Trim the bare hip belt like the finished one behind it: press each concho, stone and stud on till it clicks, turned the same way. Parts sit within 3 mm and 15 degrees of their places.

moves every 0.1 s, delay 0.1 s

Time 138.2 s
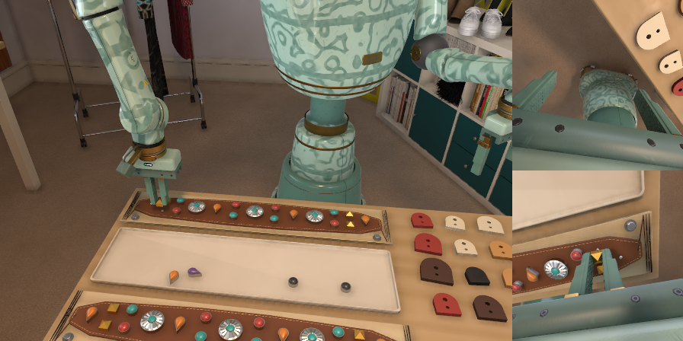C535 R446648434501600500401501512015e434521444 L637634454500600500413500450110e611590521

hold
R499501500
hold
hold
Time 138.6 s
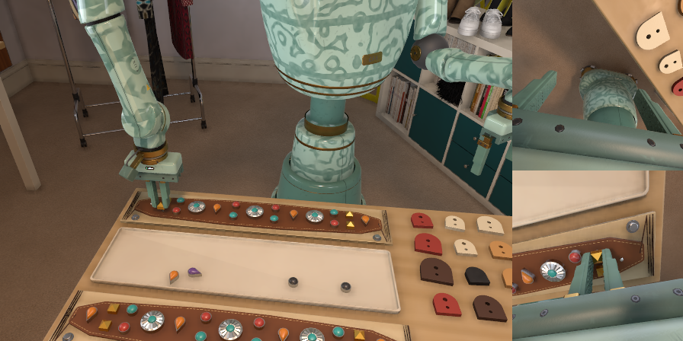C535 R446650434500600500401500511015e434523443 L637634453500600500413500450110e611590521

R501503499
R501507499
R501510500
R500510501
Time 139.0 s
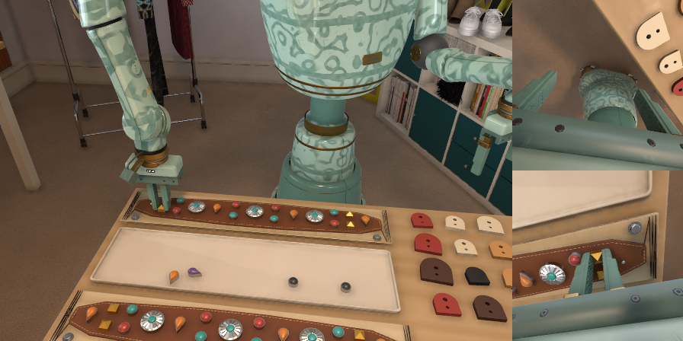C535 R447652434500600500401500512015e434525443 L637634453500600500413500450110e611590521

R501509501
R501511502
R501512502
hold
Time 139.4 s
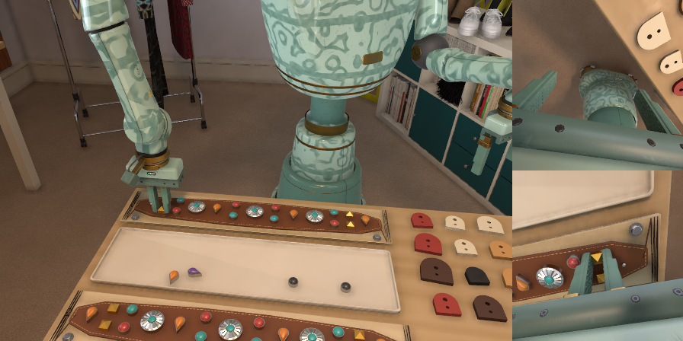C535 R446653434500600499401500512016e435527443 L637634454500600500413500450110e612590521

hold
R501504501
R501499500
R501498500
hold
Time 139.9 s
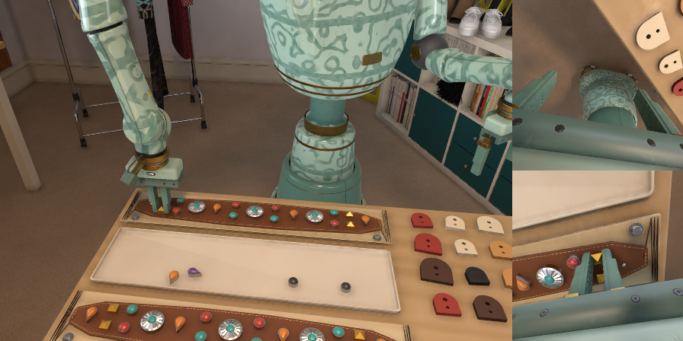C535 R446653434500600500401500511015e435527443 L637634453501600500413500450110e611590521

hold
R501499501500500500510
R501500501500500500506
hold
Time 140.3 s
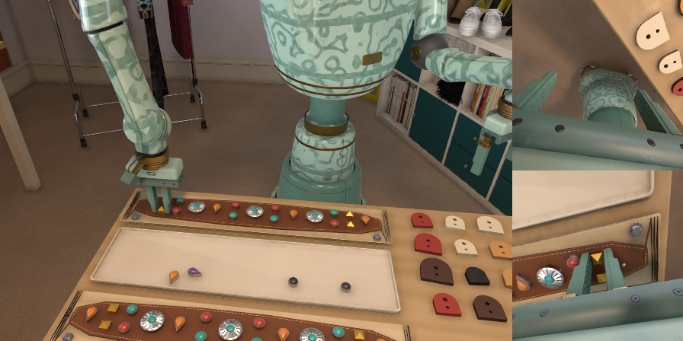C535 R447653434500600499401500511025e435527443 L637634453500600500413500450110e611590521

R500499501
R500492500
R500485499500501500505
R502485493500503500500
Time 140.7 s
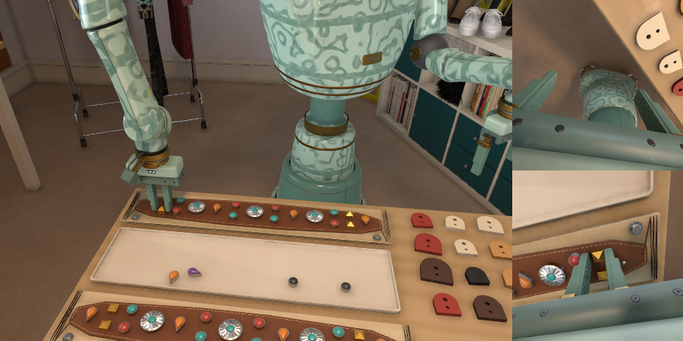C535 R447652434500600500401500511021e435526443 L637634453500600500413500450110e611590521

R505490485501506500500
R509494471500510500500
R513496459500514500500
R515498455500516500500
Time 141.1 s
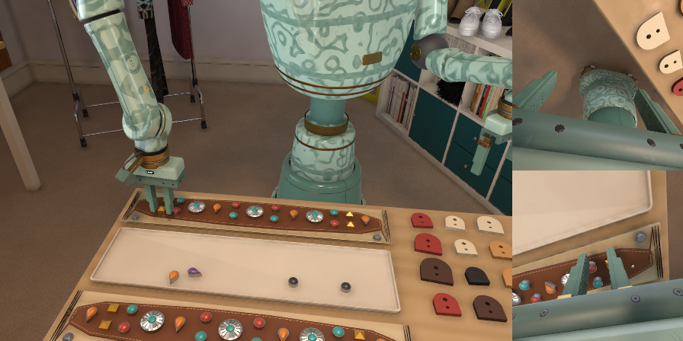C535 R450647424500600500403500523026e434523443 L637634454500600500413500450110e611590521

R514498455500516500500
R514500455500516500500
R515501454500516500500
R514502456499515501500
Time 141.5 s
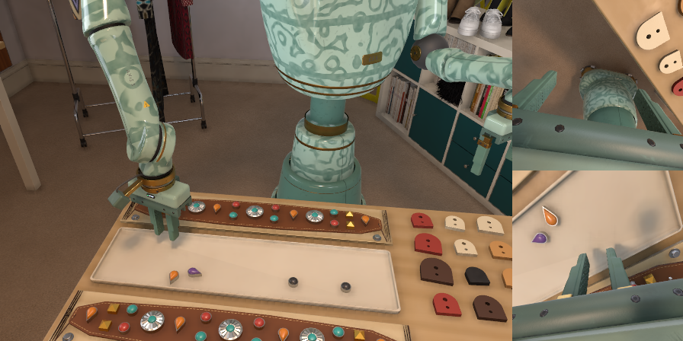C535 R457646404501600501411500546026e438529439 L637634454500600500413500450110e611590521

R513504459499514501500
R509506470500511500500
R506507482500507500500
R502505492
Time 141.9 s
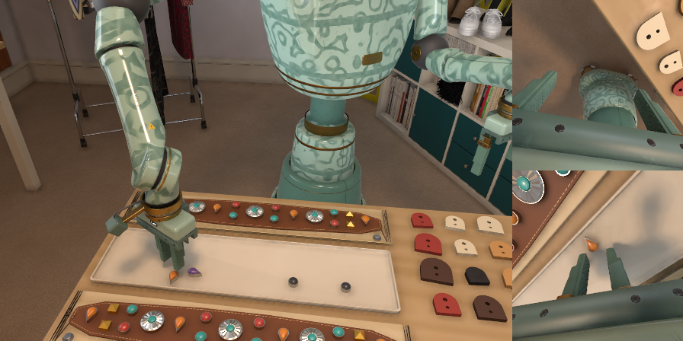C535 R462648389501600501422500562026e445538434 L637634453500600500413500450110e611590521

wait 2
R500500500
hold
R500501500
R499504501499499500500
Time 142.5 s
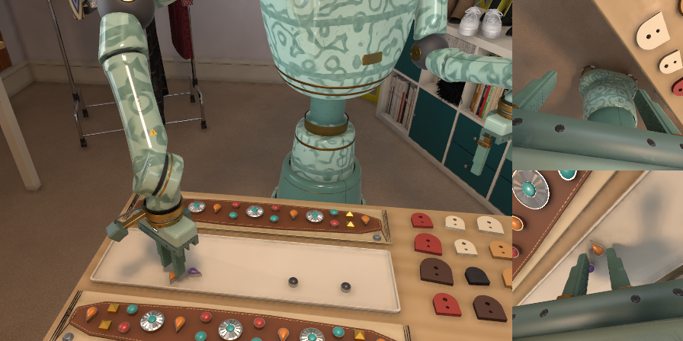C535 R463649387500600501422500563026e447540433 L637634453500600500413500450110e611590521

R499509501499498500500
R499511501500498500500
R499511500
R500507500
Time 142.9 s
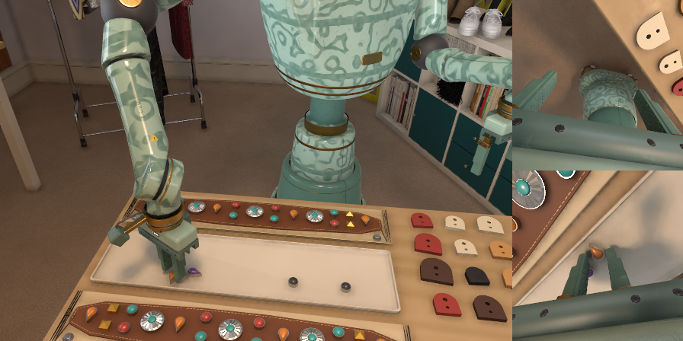C535 R462653387500600500421500561026e448543433 L637634453500600500413500450110e611590521

hold
hold
R499499501500500500474
hold
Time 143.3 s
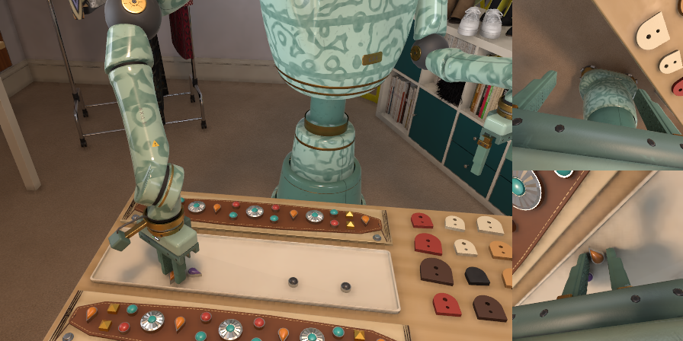C535 R462655387500600500421500561026e449544433 L637634453500600500413500450110e611590521

hold
hold
R500498500
R501489500
R500481501
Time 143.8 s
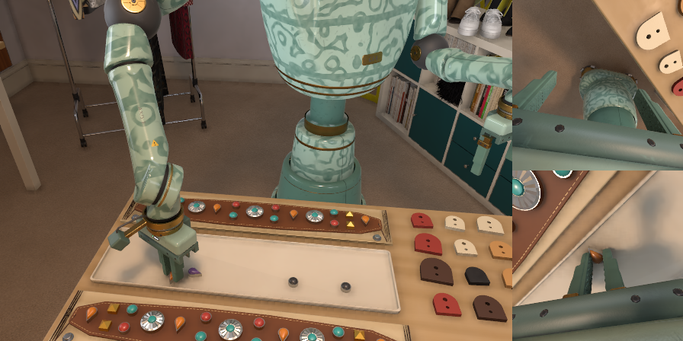C535 R462654387500600500421500561016e449544433 L637634453500600500413500450110e611590521

R497481507
R494486515500499500500
R489490527500498500500
R484493538500498500500
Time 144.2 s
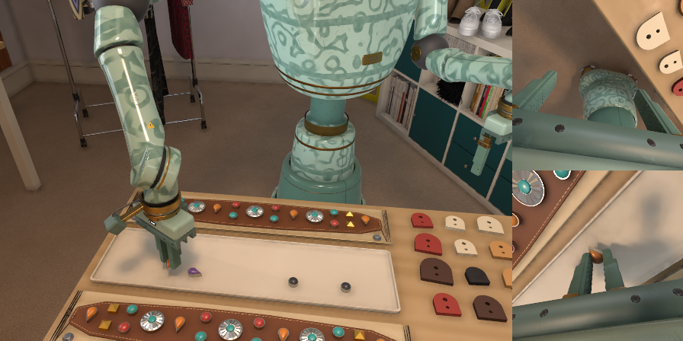C535 R461647391500600500421500561016e444537435 L637634453500600500413500450110e611590521

R482495543500497500500
R482497544501497499500
R483499543501498499500
R483499543500498500500
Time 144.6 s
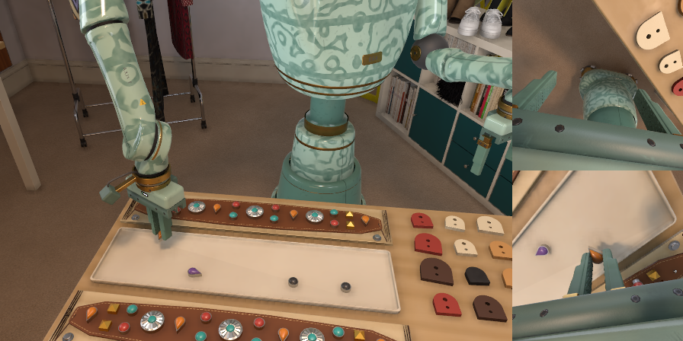C535 R453645408500600500418500558016e437527440 L637634454500600500413500450110e611590521

R482500543500497500500
R483501543501497500500
R483502542501498500500
R483502540500498500500
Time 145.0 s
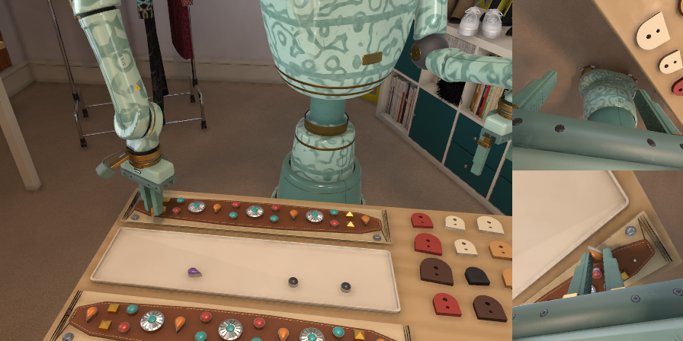C535 R445645427500600500416500555016e434520443 L637634454500600500413500450110e612590521

R488504530500498499500
R494506518
R497508509501500500500
R499508503
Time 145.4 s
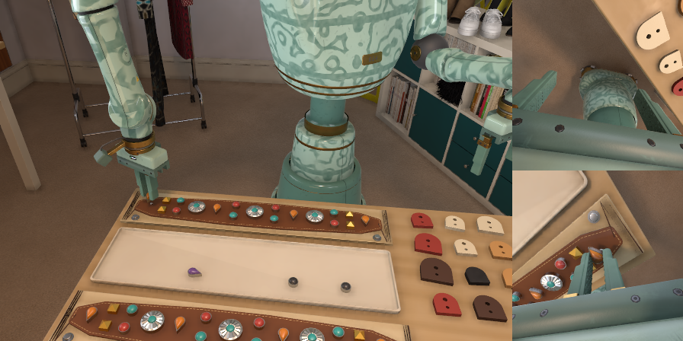C535 R439647440501600500415501553016e433520445 L637634454500600500413500450110e611590521

R500505500500500501500
R500502500
hold
hold
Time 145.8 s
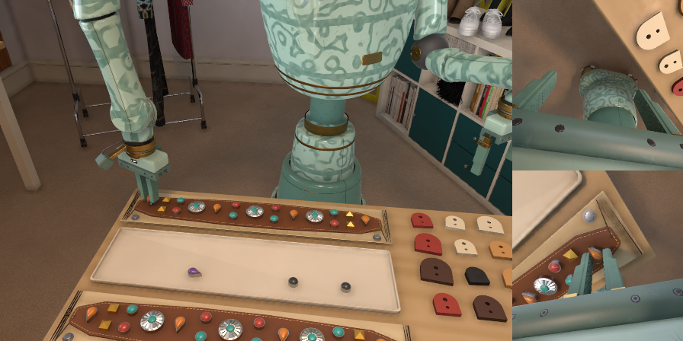C535 R439650440500600500415500553016e433522444 L637634453500600500413500450110e611590521

R500503500
R499506500
R499509500
R500510500
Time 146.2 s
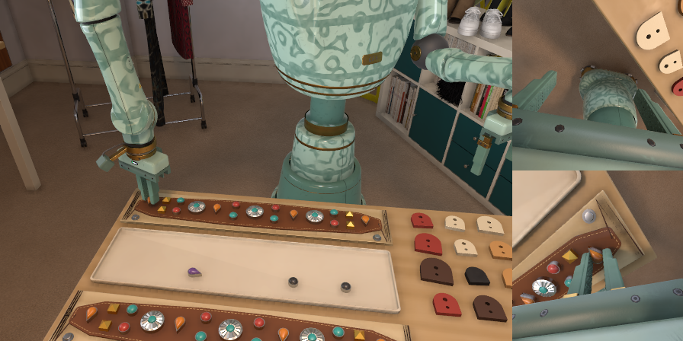C535 R439651440500600500415500553016e434524444 L637634453500600500413500450110e611590521

R501509501
R501509501
R501510501
hold
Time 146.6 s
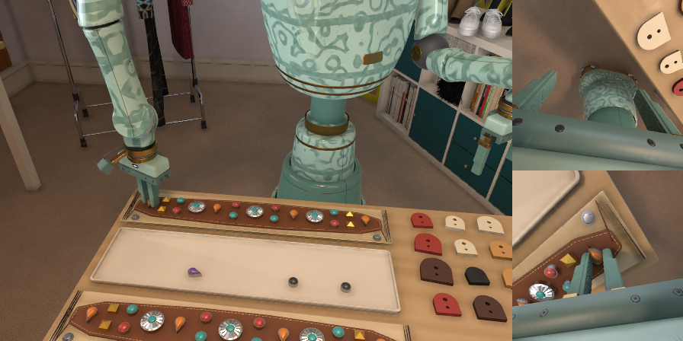C535 R439653440499600500415499553016e434526444 L637634454500600500413500450110e612590521

hold
R501504501
R501499500
R501498501
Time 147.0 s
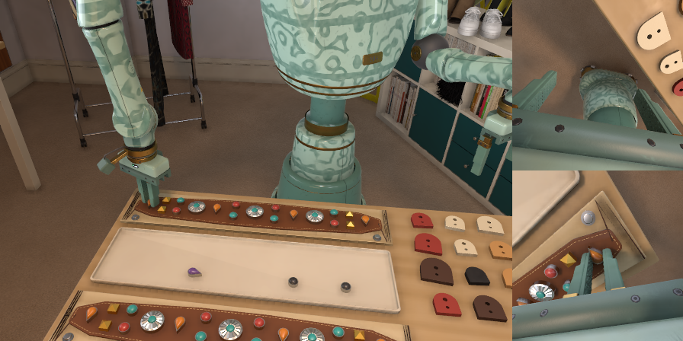C535 R439653440499600500415499553016e434526444 L637635454500600500413500450110e612590521

hold
hold
hold
R500498500500501499510
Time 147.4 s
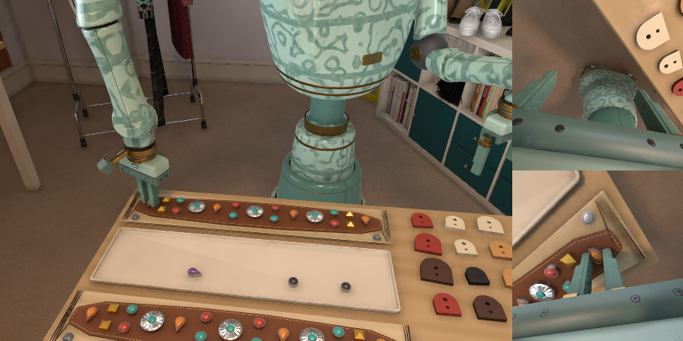C535 R439653440499600500415499553016e434526444 L637634453500600500413500450110e611590521

R500499500500501500507
R500499500500500500500
R500498500
R499492500
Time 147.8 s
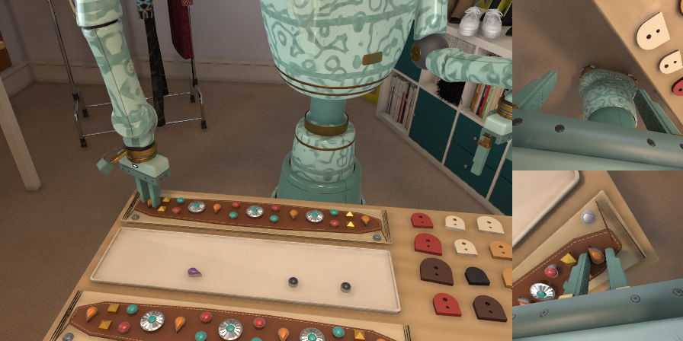C535 R439653440500600500415500553023e434525444 L637634454500600500413500450110e611590521

R500484500500500500540
R501478502500500500540
R502475505500500500539
R502469509
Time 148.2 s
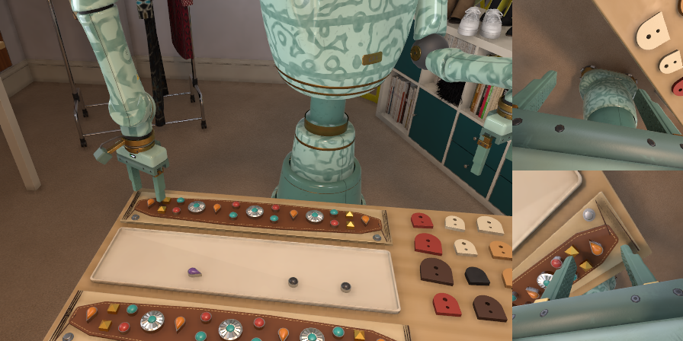C535 R439645441500600500415500553077e433519445 L637634453500600500413500450110e611590521

R502463512e495464513
R501460513e494462520
R502462512
R501468510
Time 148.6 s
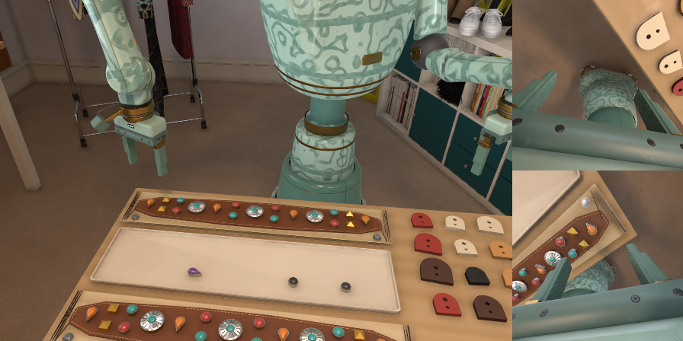C535 R439629445500600500415500553080e431504450 L637634453500600500413500450110e611590521

R501475506
R501487502500500500500
R500496501
hold
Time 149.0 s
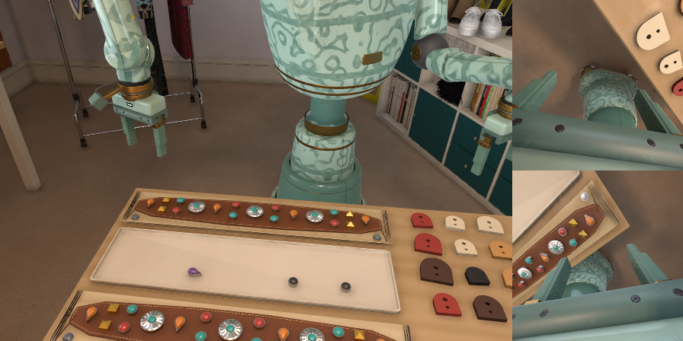C535 R440620447500600500415500553080e432493454 L637634453500600500413500450110e612590521

hold
hold
hold
hold
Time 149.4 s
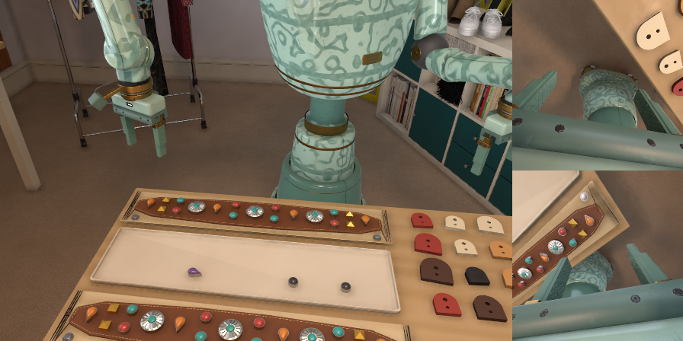C535 R439620447500600500415500553080e432493454 L637634453500600500413500450110e612590521

hold
hold
hold
hold
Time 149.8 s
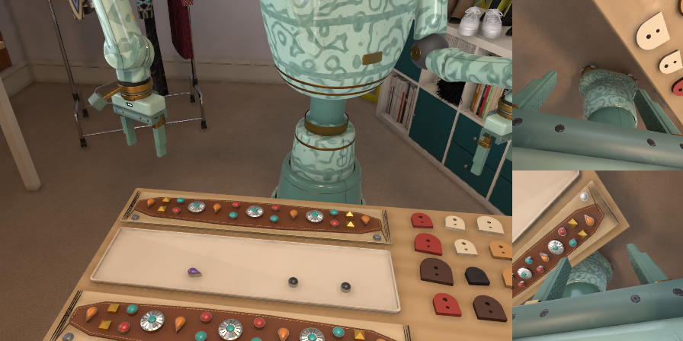C535 R439620447500600500415500553080e432493454 L637634453500600500413500450110e612590521

done
